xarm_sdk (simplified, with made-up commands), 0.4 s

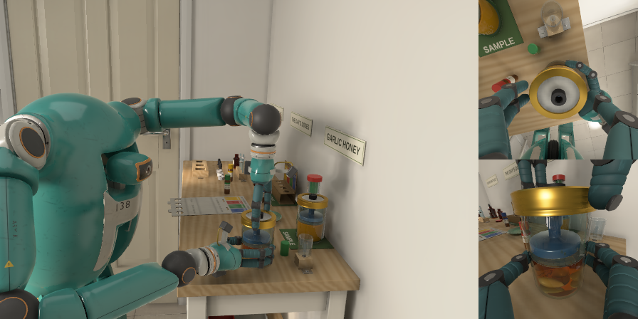R 484 0 45, 53 84 -11, 84 -54 1, 73, tips 0 -46 145, 12 45 147, -12 45 147. L 487 4 127, 0 -1 -100, 1 -100 1, 90, tips 0 54 146, 12 -53 147, -12 -53 147. Base. Camera 608 -835 466, -20 95 -23, 98 22 4
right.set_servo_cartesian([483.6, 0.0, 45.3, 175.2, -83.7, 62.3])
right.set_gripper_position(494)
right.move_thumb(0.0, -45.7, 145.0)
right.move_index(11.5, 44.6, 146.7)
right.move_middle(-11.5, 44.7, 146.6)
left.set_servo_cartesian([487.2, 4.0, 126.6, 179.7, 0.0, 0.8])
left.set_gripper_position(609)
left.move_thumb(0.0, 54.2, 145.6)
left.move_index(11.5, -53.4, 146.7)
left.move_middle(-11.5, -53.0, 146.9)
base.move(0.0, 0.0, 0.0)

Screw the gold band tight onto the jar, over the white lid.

right.set_servo_cartesian([483.3, 0.3, 45.2, 174.1, -83.7, 63.4])
right.set_gripper_position(396)
right.move_thumb(0.0, 1.9, 129.9)
right.move_index(11.5, 5.2, 137.3)
right.move_middle(-11.5, 4.6, 136.7)
left.set_servo_cartesian([486.8, 4.3, 126.5, 179.7, -0.4, 48.2])
left.set_gripper_position(595)
left.move_thumb(0.0, 52.1, 145.6)
left.move_index(11.5, -51.4, 146.8)
left.move_middle(-11.5, -51.3, 146.9)
base.move(0.0, 0.1, 0.0)
